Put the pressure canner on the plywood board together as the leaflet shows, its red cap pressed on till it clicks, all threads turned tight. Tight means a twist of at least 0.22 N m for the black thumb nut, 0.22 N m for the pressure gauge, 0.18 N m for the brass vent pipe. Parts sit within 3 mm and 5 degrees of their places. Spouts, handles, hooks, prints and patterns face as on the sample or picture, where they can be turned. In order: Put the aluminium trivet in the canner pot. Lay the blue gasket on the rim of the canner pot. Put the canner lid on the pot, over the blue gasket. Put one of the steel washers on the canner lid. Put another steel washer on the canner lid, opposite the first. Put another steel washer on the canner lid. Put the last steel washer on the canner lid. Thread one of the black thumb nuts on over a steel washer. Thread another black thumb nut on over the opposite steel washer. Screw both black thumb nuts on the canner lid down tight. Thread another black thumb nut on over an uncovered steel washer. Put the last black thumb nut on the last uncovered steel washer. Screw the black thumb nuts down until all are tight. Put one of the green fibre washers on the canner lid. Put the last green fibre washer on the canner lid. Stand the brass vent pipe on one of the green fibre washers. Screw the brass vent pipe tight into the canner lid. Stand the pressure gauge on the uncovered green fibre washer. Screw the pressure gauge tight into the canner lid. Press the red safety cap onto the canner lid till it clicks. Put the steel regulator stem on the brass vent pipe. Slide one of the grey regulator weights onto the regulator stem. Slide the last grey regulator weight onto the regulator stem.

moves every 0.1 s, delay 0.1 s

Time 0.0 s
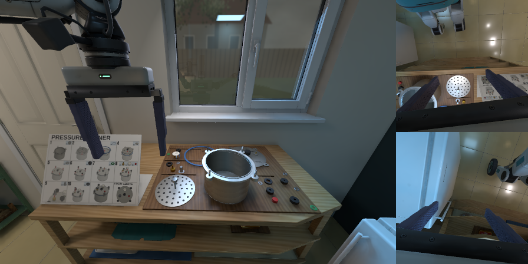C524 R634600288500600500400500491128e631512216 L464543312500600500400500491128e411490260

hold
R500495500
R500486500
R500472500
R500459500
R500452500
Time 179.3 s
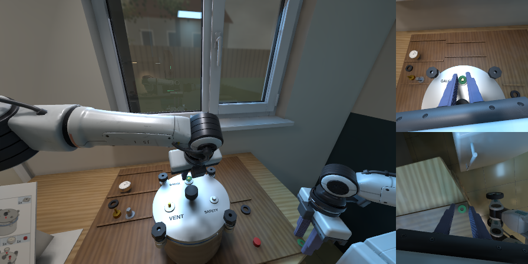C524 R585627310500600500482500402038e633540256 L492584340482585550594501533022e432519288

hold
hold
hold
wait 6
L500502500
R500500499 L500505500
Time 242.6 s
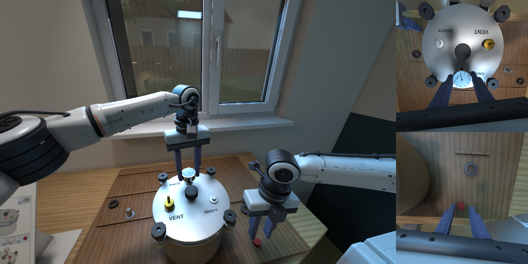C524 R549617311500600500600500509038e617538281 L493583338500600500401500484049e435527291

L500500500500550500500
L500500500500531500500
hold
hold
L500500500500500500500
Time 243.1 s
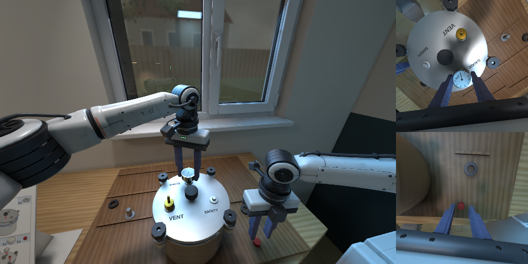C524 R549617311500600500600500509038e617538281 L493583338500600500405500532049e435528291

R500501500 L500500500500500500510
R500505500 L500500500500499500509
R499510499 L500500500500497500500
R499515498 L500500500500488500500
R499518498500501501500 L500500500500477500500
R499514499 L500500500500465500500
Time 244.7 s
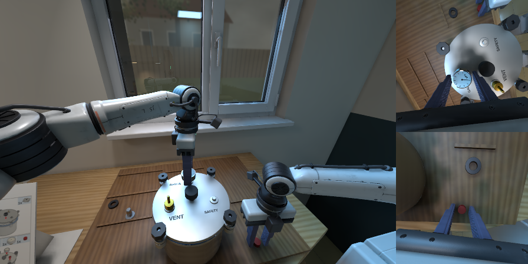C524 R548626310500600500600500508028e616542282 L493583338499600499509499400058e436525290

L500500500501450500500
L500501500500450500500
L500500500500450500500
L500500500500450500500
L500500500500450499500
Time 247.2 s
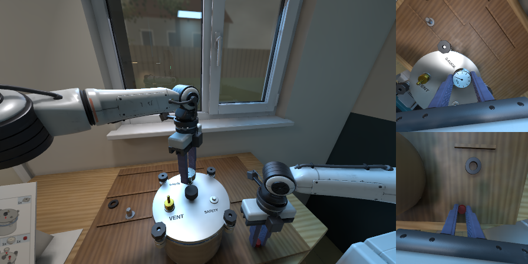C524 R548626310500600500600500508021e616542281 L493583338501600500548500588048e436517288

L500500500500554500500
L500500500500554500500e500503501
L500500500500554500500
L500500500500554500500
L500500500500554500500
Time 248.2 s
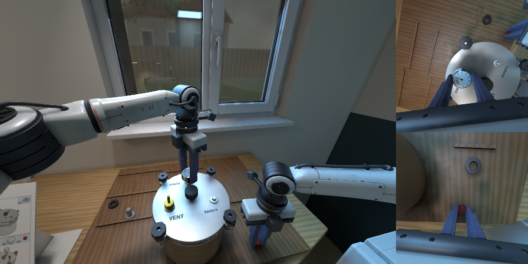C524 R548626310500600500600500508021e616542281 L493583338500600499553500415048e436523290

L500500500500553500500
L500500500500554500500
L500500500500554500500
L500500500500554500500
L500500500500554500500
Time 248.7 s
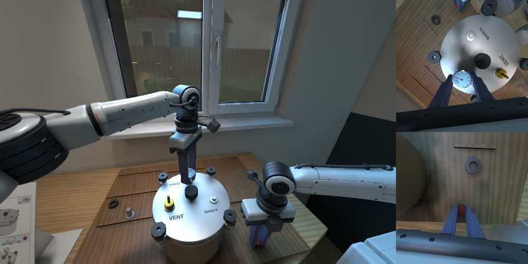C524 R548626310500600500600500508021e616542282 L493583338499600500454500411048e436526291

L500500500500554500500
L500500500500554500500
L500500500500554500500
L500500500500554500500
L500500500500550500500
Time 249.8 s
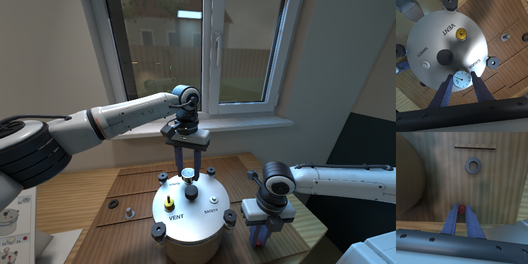C524 R548626310500600500600500508021e616542282 L493583338500600501405500532048e435529291

L500500500500488500500
L500500500500478500500
L500500500500468500500
L500500500500460500500
L500500500500457500500
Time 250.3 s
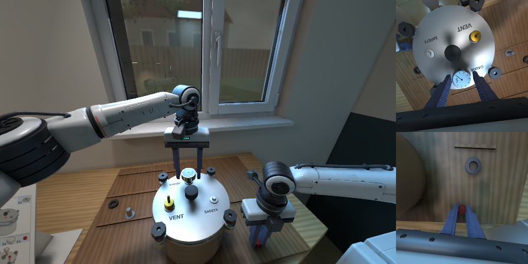C524 R548626310500600500600500508021e616542282 L493583338499600500400500491058e435527291

L500500500500456500500
L500500500500456500500
L500500500500457500500
L500500500500457500500
L500500500500458500481
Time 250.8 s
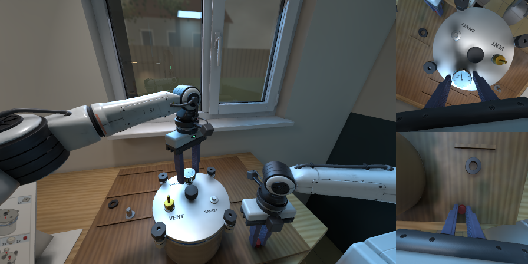C524 R548626310500600500600500508021e616542282 L493583338499600500440499420058e436526291

L500500500500464500500
L500500500500473500500
L500500500501487500500
L500500500501501500500
L500500500500523500500
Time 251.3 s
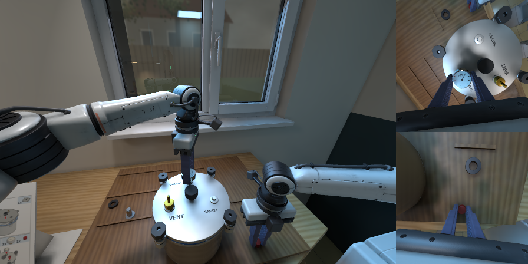C524 R548626310500600500600500508021e616542282 L493583338499600500484500401048e436525291

L500500500500544500500
L500500500500552500500
L500500500500553500500
L500500500500554500500
L500500500500550500500
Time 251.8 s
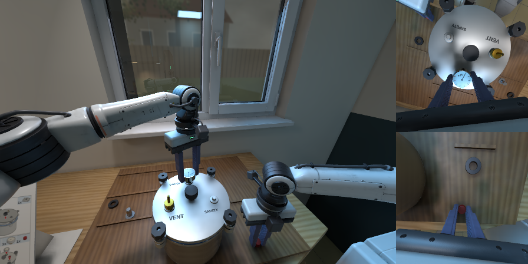C524 R548626310500600500600500508021e616542282 L493583338499600501415500447048e435527291

L500500500500530500500
L500500500500510500500
hold
hold
L500500500500512500500
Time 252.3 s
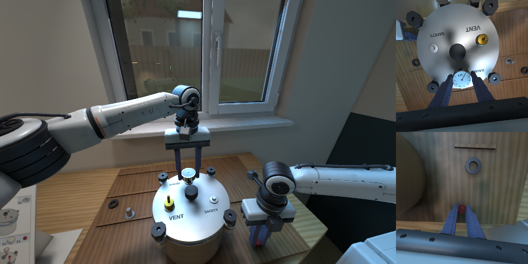C524 R548626310500600500600500508021e616542282 L493583338499600501402500482048e435528291

L500500500500521500500
L500500500500515500500
L500500500
hold
hold
R500492500 L500500500499502500512
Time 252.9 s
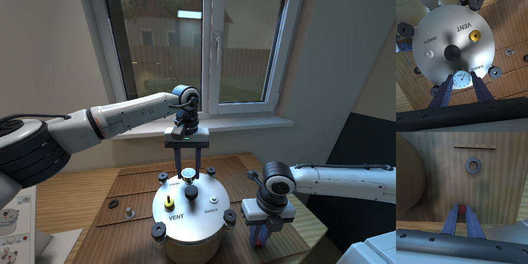C524 R548626310500600500600500508021e616542282 L493583338500600501400500501048e435528291

R500482500
R500467500
R500453500e501480496
R500445500e500476496
R500444500e498478497 L500499500
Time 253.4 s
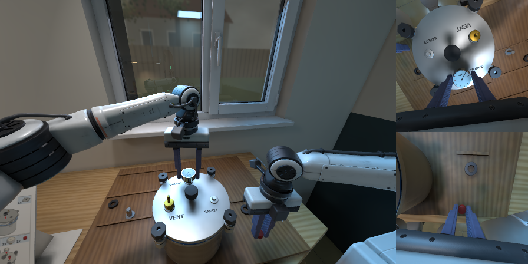C524 R548612310500600500600500508021e617537280 L493583338500600500400500502061e435528291

R500450500e498480497 L500492500
R497459500 L500484500501499500500
R486469502 L498483500502494500500
R473477504 L492486500502487500480
R458484507 L476490498503479500500e476489494
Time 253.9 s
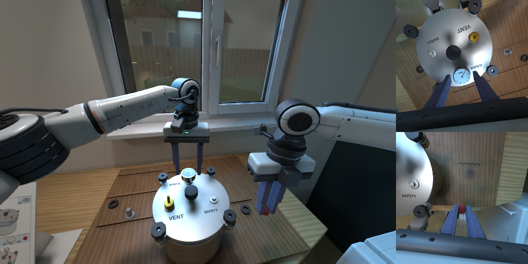C524 R546586311499600500600501508021e614526280 L492578338500600502400500498060e435526291

R447488508 L459493496505474501500
R444492507e453486524 L447497494505474501500
R449496507e457489519 L441502493503477501500
R464501505e470496512 L439506493502478502500
R480506503e483501507 L439509493503477503500
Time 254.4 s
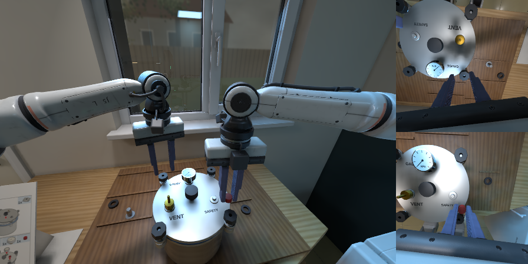C524 R519580314501600499600499508021e591519293 L469575336496600509411501455040e414522284

R492505502e494502503 L441514493503474504500
L446518494503471504500
L460523496503471504500
L475526498502474504500
L488528500501484503500
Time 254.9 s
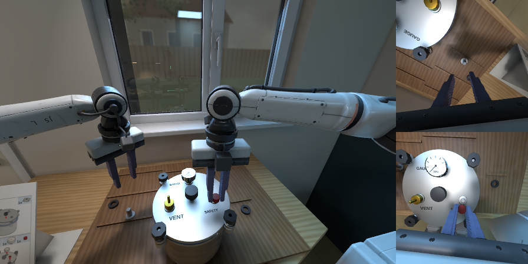C524 R513582315500600500600500508021e586519295 L439584332485598511444500417040e395526275

L497531500501493502500
L500540500
L500547500500500500500
L500538500
L500524500
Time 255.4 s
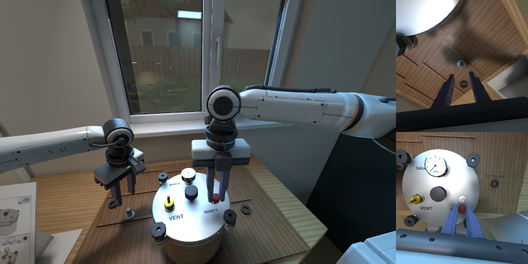C524 R513582315500600500600500508021e586519295 L436605332480598509458500409040e394535276

L501511500
hold
hold
R499500504 L499506501
R499501509 L498513501501500501500
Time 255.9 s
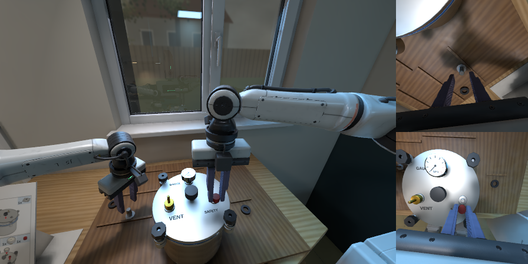C524 R514582315500600500600500508021e586519295 L436611332480598509458500409040e394538276

R499502511 L497519501
R500502510500500501500 L497521502501501502500
R500504506 L498517502
R500507502 L499510501
R500508500 L499504500
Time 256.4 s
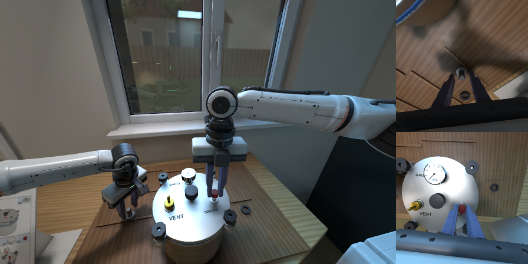C524 R513583320499600500600501508021e585521296 L435621333478597510457500410040e394542277

R500507500
R500504500
hold
hold
L500500500500500500460
hold
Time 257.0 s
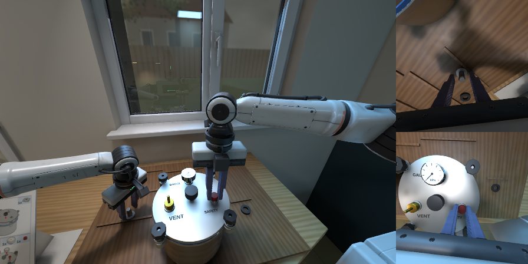C524 R513586320499600500600501508021e585522296 L435622333478597510457500410040e394542277

hold
hold
hold
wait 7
R500503500
R500506500
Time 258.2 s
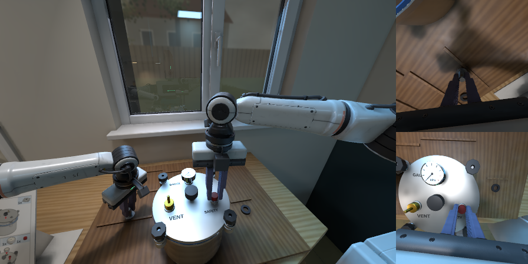C524 R513586320499600500600501508021e585522296 L435622333478597511457500410017e394542277

R500508500
R500510500
R500513500
R500514500e500503501
R500514500
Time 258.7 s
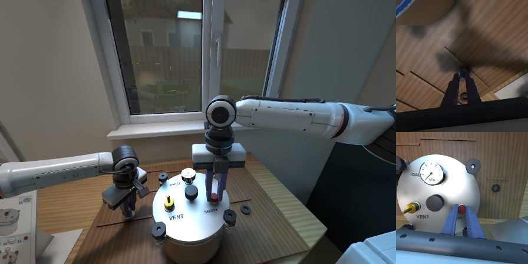C524 R513588320499600500600501508022e585523297 L435622333478597511457501410017e394542278

hold
hold
R500508500
R500505500
R500503500
R500501500 L500499500
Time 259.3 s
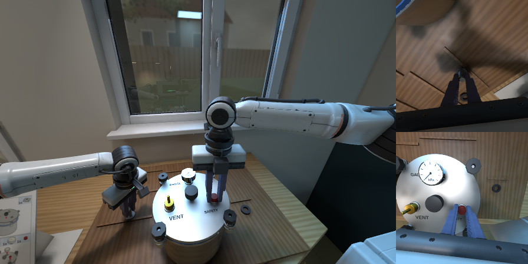C524 R513588320499600500600501508021e585523297 L435622333478597511457500410017e394542277

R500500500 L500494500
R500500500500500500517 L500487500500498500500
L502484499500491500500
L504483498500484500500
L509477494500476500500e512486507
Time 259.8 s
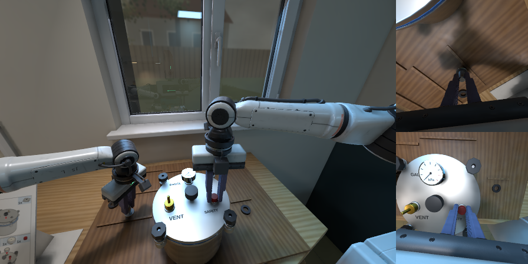C524 R513588320499600500600501508021e585523297 L435616332478597508466500406017e394540277

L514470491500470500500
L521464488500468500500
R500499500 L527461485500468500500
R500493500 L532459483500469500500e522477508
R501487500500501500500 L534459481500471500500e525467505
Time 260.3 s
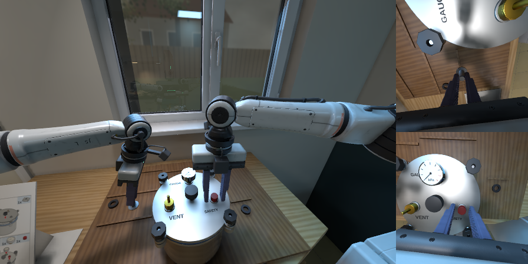C524 R513587320499600500600501508038e585523296 L447597326477597495523500403007e403532282

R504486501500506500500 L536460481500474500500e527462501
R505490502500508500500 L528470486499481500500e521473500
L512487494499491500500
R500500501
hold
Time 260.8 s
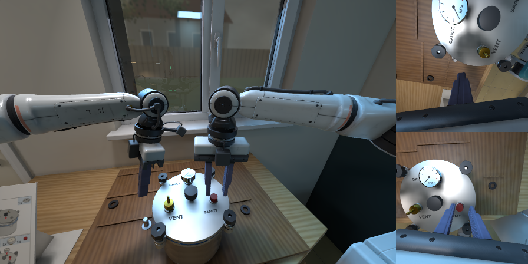C524 R514583320499600500600501500038e586520295 L460583319479597487554500416000e414518283

hold
hold
R503496502500502500500 L500501501502500496500
R509493505500503500514 L499505503505499492540
R520496511500504500500 L493519505507498489500
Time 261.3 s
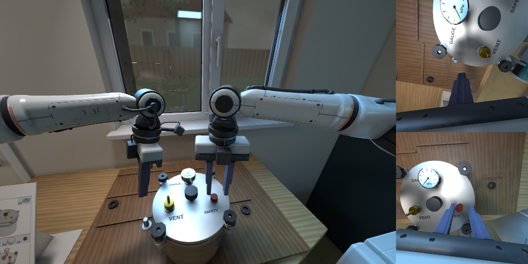C524 R516581321499600500600501498038e586520295 L460583320484598489554500416000e412518282

R532504517500505499500 L488534507509498487500
R541512522500505499500 L487539508510499485500
R545516524500504500500e527510490 L490537507510499485500
R546519523500504500500 L495532504507499490500
R543522522500505499500 L499528502503499495500
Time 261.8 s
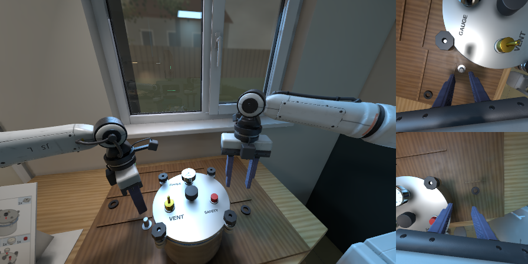C524 R536586332499600500600501490052e598524291 L454602323509599506557500418040e391530273

R534524518500506499500 L501524501
R522526512500505499500 L500520500
R511530506500503500500 L500511500
R503536502e502512501
R500541500e500512502
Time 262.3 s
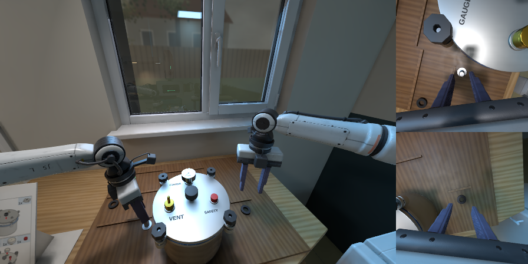C524 R549602339499600499598500482052e605532289 L454612323511599508557500418040e388536272

R499542500
R500532500
R500520500
R500509500
hold
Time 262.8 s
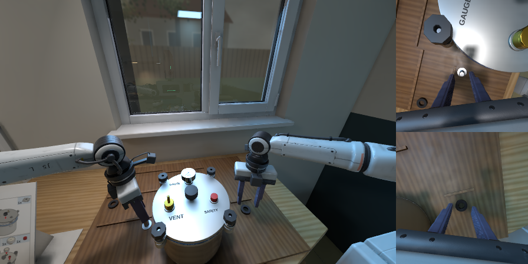C524 R549618339500600499598500482052e605539290 L454611324511599508557500418040e388536272

hold
L500507500e500499500
L501514500
L501520501501501500500
L501523501
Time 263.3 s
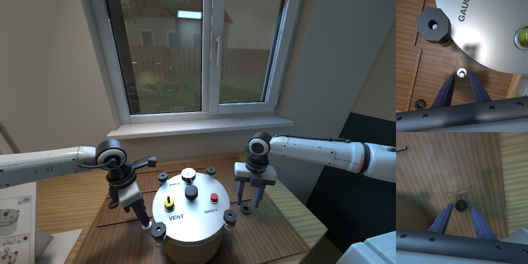C524 R549618339500600500598500482052e605539290 L455615324511599508557500418040e389536272

L501518500
L501511500
L500505501
hold
L500500500
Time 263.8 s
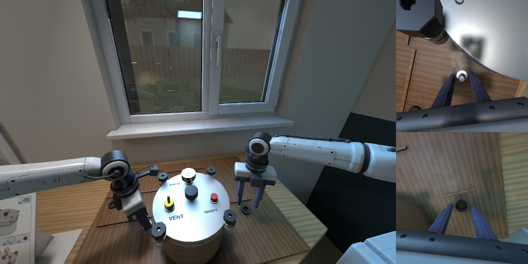C524 R549618339500600500598500482052e605539290 L455622324511599508557500418040e389540273

L500500500500500500460
hold
hold
hold
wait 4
L500492500
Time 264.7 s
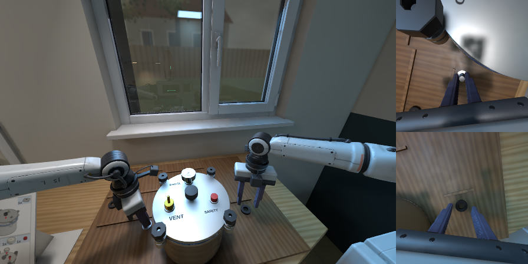C524 R549618339500600500598500482052e605539290 L455622324511599508557500418017e389540273

L500482500
L500468500
L500456499
L500452500
L500457500500499500500e502479497
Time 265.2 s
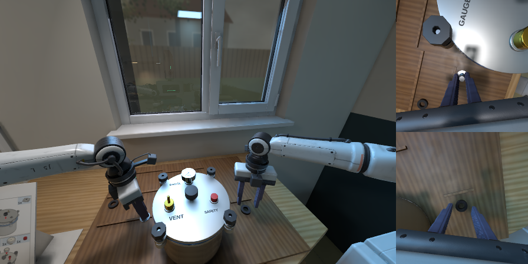C524 R549618339500600500598500482052e605539290 L455609324512599509557501418017e389535271

L501466499500493500500
L502472498500487500500
L509469493500479500500
L518462488500472500500
L528461482500471501500
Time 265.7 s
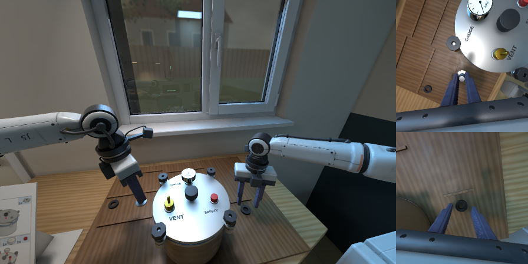C524 R549619339500600500598500482052e605539290 L457589322510599511572500431017e390525270

L535463479499472500500
L538467477499474500500e530467505
L537472478500474500500
L530483482500474500500
L521494488500475499500
